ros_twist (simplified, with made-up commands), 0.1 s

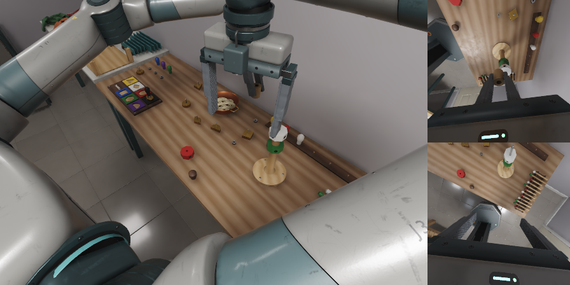R 428 -180 498, 0 0 -100, 0 -100 0, 128. L 689 -104 381, -12 -35 -93, 95 -31 -1, 27. Base. Camera 113 -325 803, 56 39 -74, 52 -85 -5

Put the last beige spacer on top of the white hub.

right_twist: {linear: {x: 0.000, y: 0.000, z: 0.000}, angular: {x: 0.00, y: 0.00, z: 0.00}}
right_gripper: {position: 0.128}
left_twist: {linear: {x: -0.009, y: -0.200, z: -0.039}, angular: {x: 0.00, y: 0.00, z: 0.00}}
left_gripper: {position: 0.017}
cmd_vel: {linear: {x: 0.000, y: 0.000}, angular: {z: 0.00}}
